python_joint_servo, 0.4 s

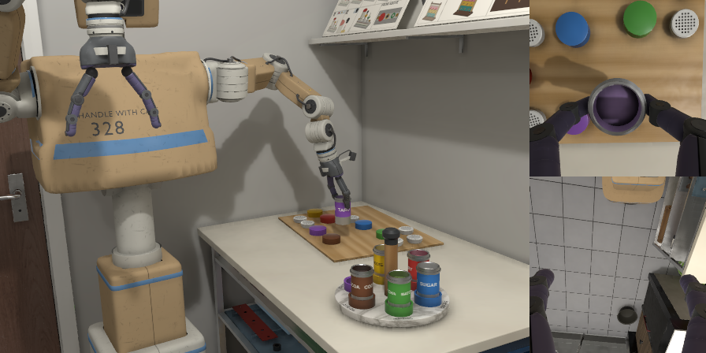R joints 141 -2 -120 70 -84 57 61, 393 -114 469, 0 0 -100, 0 100 0, 126, tips 0 -74 146, 0 74 147. L joints 82 134 -116 118 -49 -24 -123, 18 642 128, 5 30 -95, 98 -18 -1, 41, tips 0 29 146, 0 -29 146. Torso joints 622. Base. Camera 1365 -340 568, -86 46 -21, 48 88 -4
right.servo_j([2.455, -0.037, -2.087, 1.223, -1.466, 0.998, 1.069])
right.gripper.move(0.126)
right.move_thumb(0.000, -0.074, 0.146)
right.move_index(0.000, 0.074, 0.147)
left.servo_j([1.424, 2.336, -2.031, 2.052, -0.849, -0.419, -2.150])
left.gripper.move(0.041)
left.move_thumb(0.000, 0.029, 0.146)
left.move_index(0.000, -0.029, 0.146)
torso.move(0.622)
base.move(0.000, 0.000, 0.000)

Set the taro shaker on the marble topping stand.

right.servo_j([2.456, -0.042, -2.091, 1.218, -1.467, 1.002, 1.065])
left.servo_j([1.402, 2.159, -2.017, 2.284, -0.922, -0.574, -1.982])
left.gripper.move(0.026)
left.move_thumb(0.000, 0.015, 0.142)
left.move_index(0.000, -0.008, 0.141)
